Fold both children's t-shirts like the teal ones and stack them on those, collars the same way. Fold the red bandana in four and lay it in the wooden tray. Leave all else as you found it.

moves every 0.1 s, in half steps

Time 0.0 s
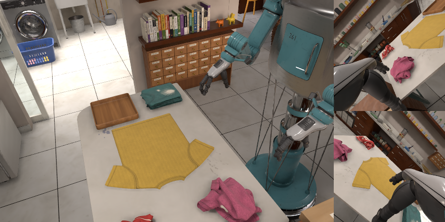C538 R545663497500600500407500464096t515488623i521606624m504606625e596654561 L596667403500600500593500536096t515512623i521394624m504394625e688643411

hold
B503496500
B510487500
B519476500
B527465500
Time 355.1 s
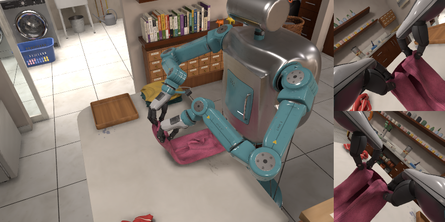C538 R479686470491598481420481443000t516542623i521557626m504554624e496656565 L490686443480598508598519510000t516458623i521444625m505443625e567663385

B491500500
B478501500
B464501501
L506496501498500501500 B452502501
R503498501 B445502501
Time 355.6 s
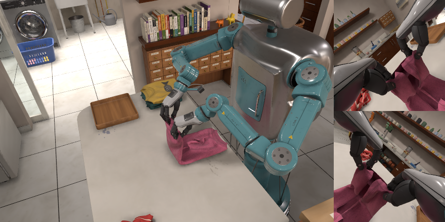C538 R496686475491598481420482442000t516542623i521557626m504554624e509656569 L506686448481598508598519510000t516458623i521444625m505443625e581663390

B443502501
B446501501
B454501500
B465501500
B479501501
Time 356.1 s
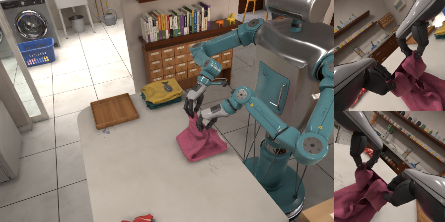C538 R520685483491598481421481442000t516542623i521557626m504554624e535656578 L531685456480598508598519510000t516458623i521444625m505443625e607663399

hold
hold
hold
hold
hold
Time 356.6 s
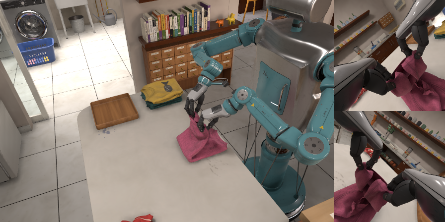C538 R520686483491598481421481442000t516542623i521557626m504554624e536656578 L531686456480598508598519511000t516458623i521444625m505443625e608663399

hold
hold
hold
hold
R507504503499500503500 L507504503498500504500
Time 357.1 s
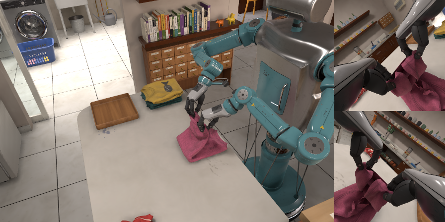C538 R521686483491598481421481442000t516542623i521557626m504554624e536656578 L531686456480598507598519511000t516458623i521444625m505443625e608663399

R516512506498500508500 L515512505497502507500
R525520510497500514500 L527520509495502510500
R534528511497500517500 L534528511493502514500
R536534512495498518500 L536534512491502515500
R536540512495498518500 L535538510490504518500
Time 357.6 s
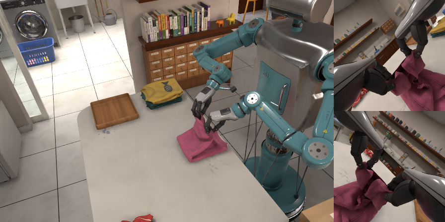C538 R528692485478595478424469442000t516542623i521557626m504554624e540662581 L538692458469595502595531507000t516458623i521444625m505443625e615668399

R532542513495500518500 L533542510492502517500
R528544510497500517500 L530546509492502517500
R525548510497498517500e525530512 L526550507493502514500
R524552508497498517500e527528511 L523552506493502514500e537524505
R519554507495500515500e528530510 L519552507494500513500e533522507
